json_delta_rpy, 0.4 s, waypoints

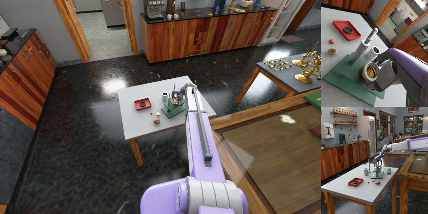R 761 -135 126, 0 0 -100, 93 37 0, 52, tips 15 13 122, 24 80 123, 6 79 123, -8 28 64, -17 31 57. Base. Head -12 49. Camera 33 154 920, 64 -14 -75, -21 -98 0

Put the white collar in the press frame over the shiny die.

{"arm": {"position": {"x": 0.2, "y": -1.0, "z": -2.4}, "rotation": {"roll": -0.5, "pitch": 0.2, "yaw": 0.0}, "grip": 0.40, "thumb": {"thumb_x": 0.9, "thumb_y": 18.6, "thumb_z": -3.9}, "index": {"index_x": -1.2, "index_y": -11.5, "index_z": -0.9}, "middle": {"middle_x": 0.0, "middle_y": -10.5, "middle_z": -2.1}, "ring": {"ring_x": -0.2, "ring_y": 0.2, "ring_z": -0.8}, "little": {"little_x": 0.5, "little_y": 0.0, "little_z": 0.8}}, "base": {"forward": 0.1, "left": -0.1, "turn_left": 0.0}}
